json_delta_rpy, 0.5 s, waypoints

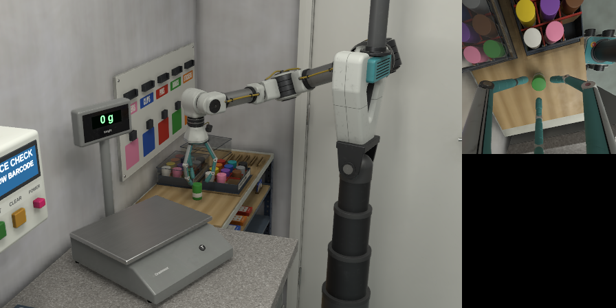R 548 113 86, 0 0 -100, -88 47 0, 56, tips 0 -34 200, 30 17 200, -30 17 199. Base. Camera -602 1605 878, 52 -78 -35, -83 -56 0

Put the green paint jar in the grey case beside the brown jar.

{"arm": {"position": {"x": 0.0, "y": 0.0, "z": -24.0}, "rotation": {"roll": 0.1, "pitch": -0.2, "yaw": 0.1}, "grip": 0.21, "thumb": {"thumb_x": 0.0, "thumb_y": 12.3, "thumb_z": 0.0}, "index": {"index_x": -8.8, "index_y": -4.7, "index_z": 0.0}, "middle": {"middle_x": 7.6, "middle_y": -3.9, "middle_z": 0.0}}, "base": {"forward": 0.1, "left": 0.2, "turn_left": 0.0}}
